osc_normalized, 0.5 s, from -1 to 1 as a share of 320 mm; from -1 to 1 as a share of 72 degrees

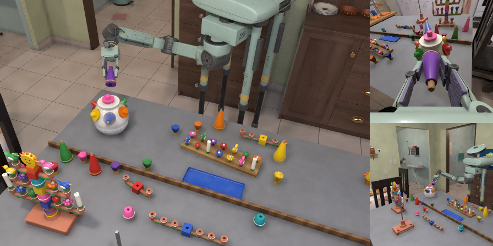R 622 -340 191, 63 62 -47, 65 -75 -13, 39. Base. Camera 1468 773 1085, -60 -45 -66, -63 78 3

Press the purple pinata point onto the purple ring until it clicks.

[0.079, 0.042, -0.084, 0.015, 0.072, 0.012, 0.39, 0.000, 0.000, 0.000]
